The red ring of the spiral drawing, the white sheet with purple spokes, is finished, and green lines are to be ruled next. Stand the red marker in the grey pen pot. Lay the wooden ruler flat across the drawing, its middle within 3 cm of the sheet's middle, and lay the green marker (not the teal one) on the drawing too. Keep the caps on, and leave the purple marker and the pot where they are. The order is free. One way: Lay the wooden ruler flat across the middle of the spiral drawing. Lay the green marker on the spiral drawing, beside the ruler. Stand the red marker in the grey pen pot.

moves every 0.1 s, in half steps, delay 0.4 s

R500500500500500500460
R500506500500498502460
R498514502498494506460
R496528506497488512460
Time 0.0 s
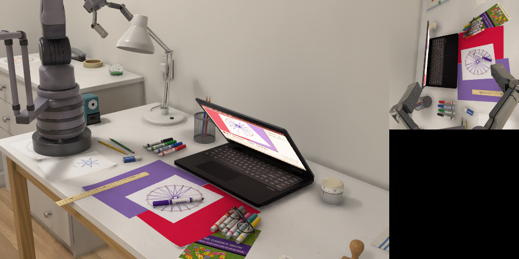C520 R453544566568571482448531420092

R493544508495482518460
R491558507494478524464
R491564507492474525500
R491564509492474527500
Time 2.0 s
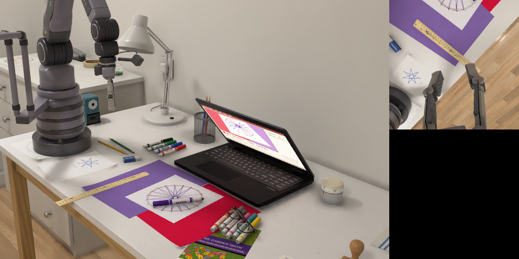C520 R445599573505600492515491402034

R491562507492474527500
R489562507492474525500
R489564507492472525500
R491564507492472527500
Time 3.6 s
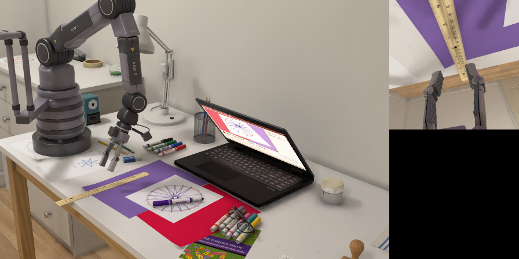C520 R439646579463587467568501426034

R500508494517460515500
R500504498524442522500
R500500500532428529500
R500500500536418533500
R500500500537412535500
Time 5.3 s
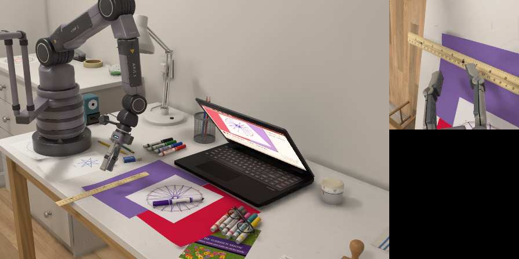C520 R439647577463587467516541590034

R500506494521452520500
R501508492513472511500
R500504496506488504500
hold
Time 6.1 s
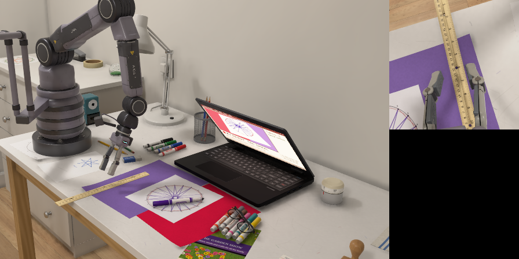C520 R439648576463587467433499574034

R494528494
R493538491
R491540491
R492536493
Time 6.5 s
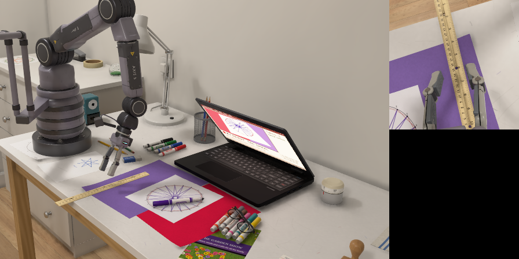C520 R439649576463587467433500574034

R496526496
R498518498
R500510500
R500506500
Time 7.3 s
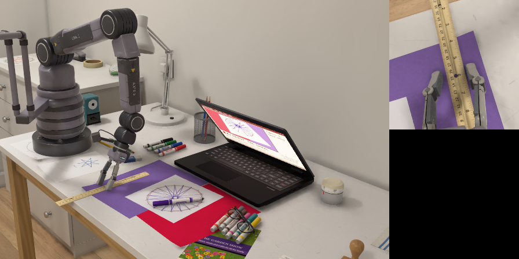C520 R437660574463587467433499574034

hold
hold
R500506500500500498500
R500506500
hold
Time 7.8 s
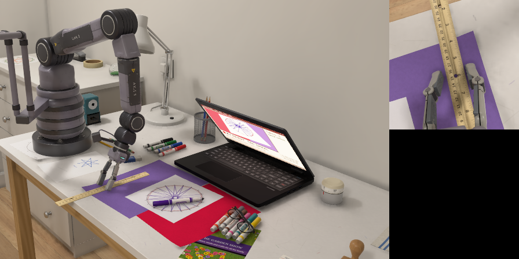C520 R437660574462586466433499574032

R500504500
hold
R500502500
R500500500
R500498500
R500490500
R500480500
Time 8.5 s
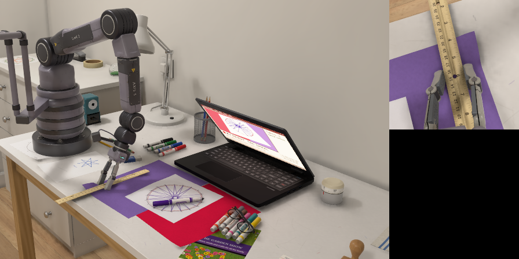C520 R437660574463586466433500574027

R500468500
R500462500
R500468500
R500480500
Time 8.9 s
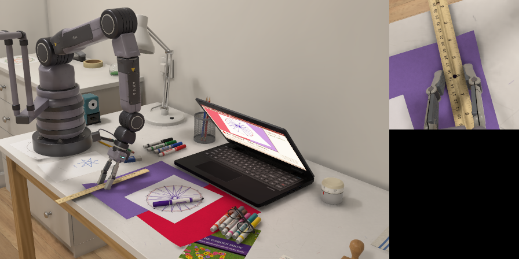C520 R437659574463587466433500574027

R500490500
hold
hold
hold
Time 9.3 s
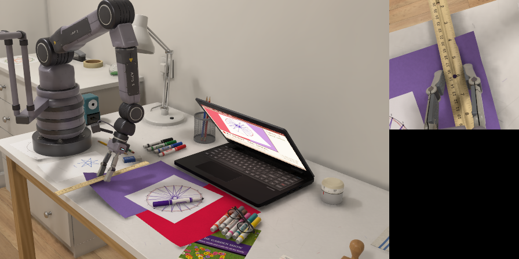C520 R437652574463587466433500574027

hold
hold
hold
R510498497500504500500
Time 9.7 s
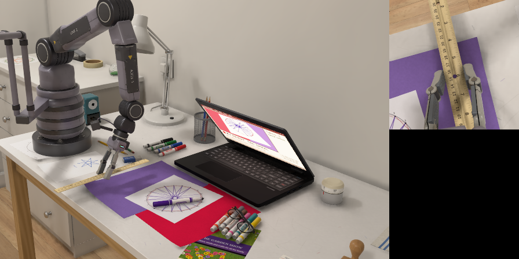C520 R437651574463587466433500574027

R523496494500510500500
R543494489500518500500
R559492487500524500500
R567492485500528500500
R567494485502528500500
R565500485502528500500
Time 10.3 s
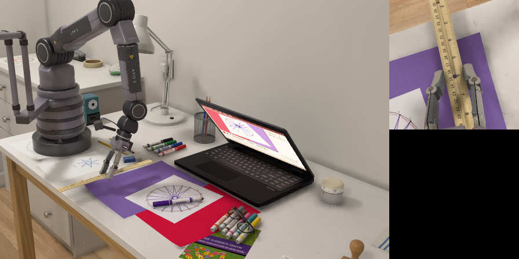C520 R440650573461587468436500577027

R563502485500526500500
R561502485500526500500
R561502485500526498500
R561502485500526498500
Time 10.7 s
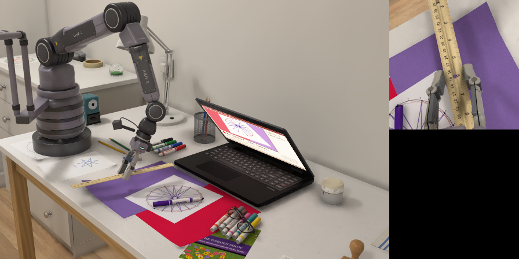C520 R454649570456587477453500588027

R561502485500526500500
R561502485500526500500
R561502485498526500500
R555508486498522500500
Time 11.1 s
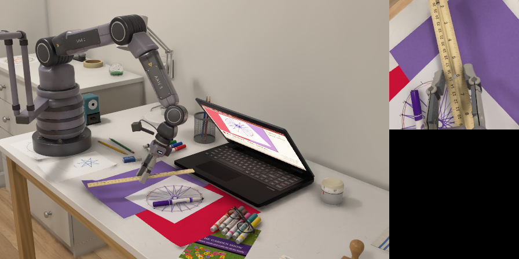C520 R467650567452587486470500595027

R545514488500518500500
R529526492500512498500
R512534497
R504532498
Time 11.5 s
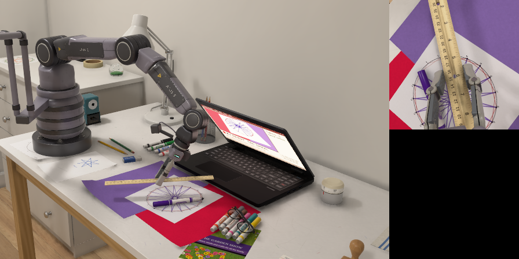C520 R480650564450587494489500599027

R502524498
R500516498
R500508500
R500504500
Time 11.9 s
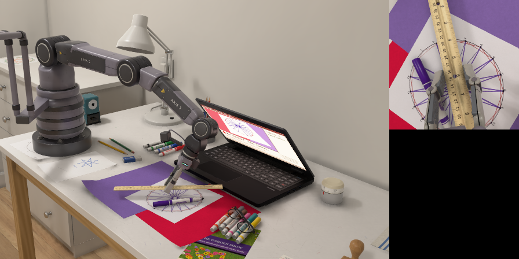C520 R485656563450587498496500600027

hold
hold
hold
R500498500500500500508
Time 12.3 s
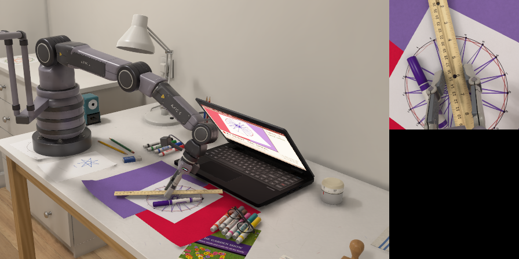C520 R485659563450587498496500600027

hold
hold
hold
hold
hold
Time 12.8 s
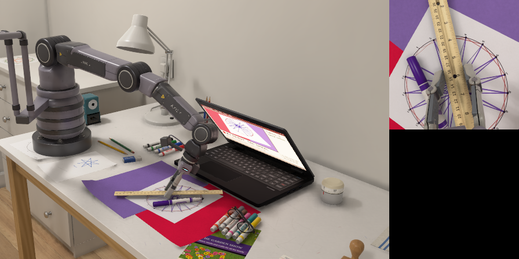C520 R485659563450587498496500600030

R500490500
R500478500
R500460504500498502500
R497452514500496502484
R495460534500488500500
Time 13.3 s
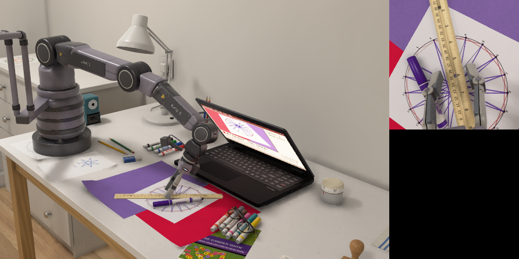C520 R485659563450587498496500600035

R490474555498480500500
R487486569496474496500
R486492577497472492500
R484494581499470488500
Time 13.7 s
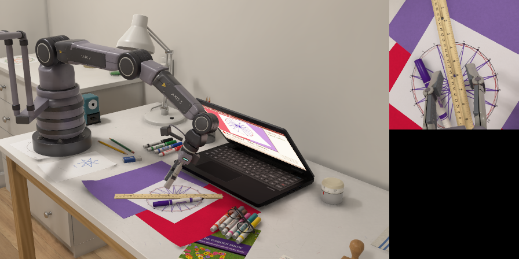C520 R485651565450587497493500600032

R484496581501470484500
R484496581504472480500
R484496581506474478500
R484494581506474476500
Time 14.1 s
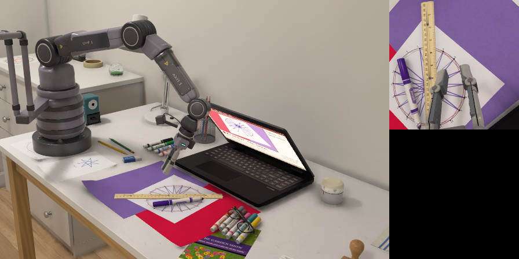C520 R482648580455588486475503597019

R486494581508476475500
R486496581512478473500
R486496579514480473500
R486496579516482473500
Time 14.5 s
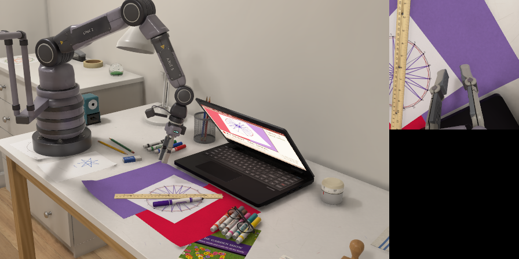C520 R479647596473594480456506590019

R486494579518482473500
R488496575520484474500
R489496569520488475500
R486496571522490476500
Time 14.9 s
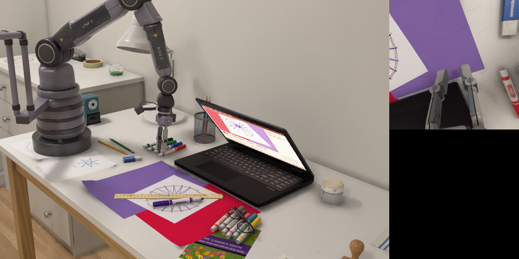C520 R475645613494599486444509582019

R484496579528492476500
R483496583532492476500
R486496581532494478500
R489506565527496482500
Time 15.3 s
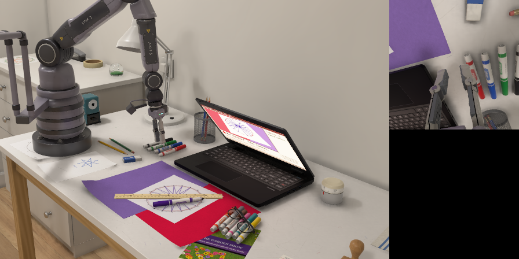C520 R473644629513599500437509577019

R493520542519498489500
R496522520508498495500
R500512506
hold
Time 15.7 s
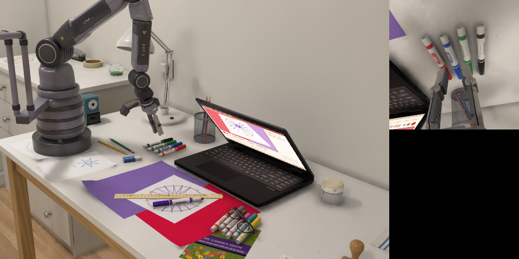C520 R469643645529593522434502575019

hold
R504508502
R508516507
R513528513
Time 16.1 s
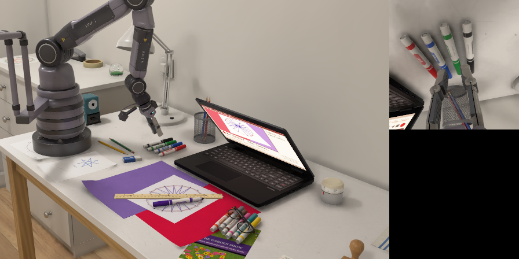C520 R469646649532591528434500575019

R517536515
R515538511
R508532507
R504526504
R502522502
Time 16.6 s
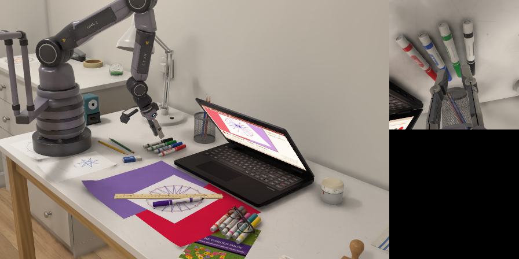C520 R470649651532591528434500575019

R500516500
R500508498
R500504498
hold
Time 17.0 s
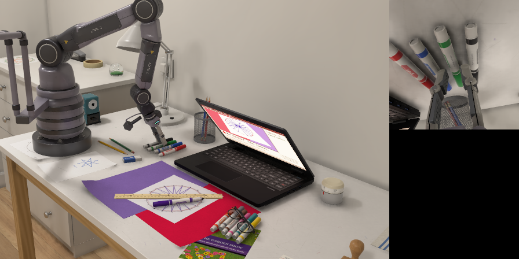C520 R472656653532591528434500575019

hold
R500500500502500500481
hold
hold
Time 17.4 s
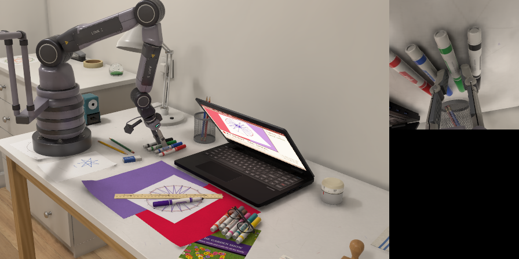C520 R472659652532591528434500575019

hold
hold
hold
hold
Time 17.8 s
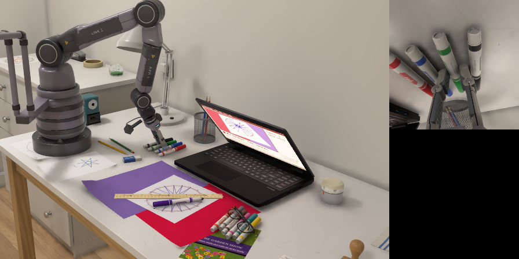C520 R472659652532591528434500575014

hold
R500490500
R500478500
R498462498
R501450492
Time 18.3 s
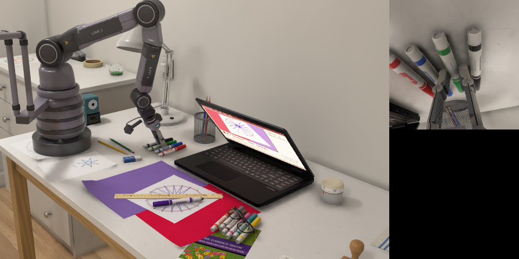C520 R472659652532591528434500575013

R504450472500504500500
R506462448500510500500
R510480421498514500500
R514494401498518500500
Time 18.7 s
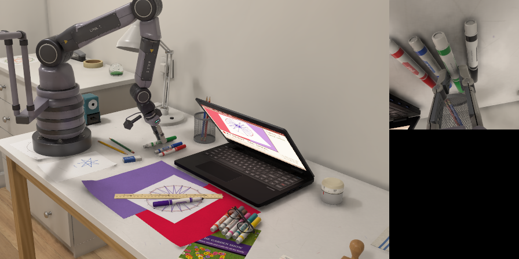C520 R472653652532591528434500575013

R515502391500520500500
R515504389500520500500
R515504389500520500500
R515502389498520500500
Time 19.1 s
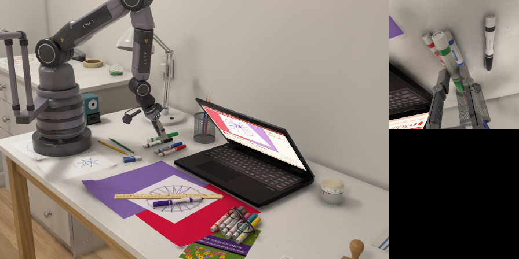C520 R474647640534591526439500579014

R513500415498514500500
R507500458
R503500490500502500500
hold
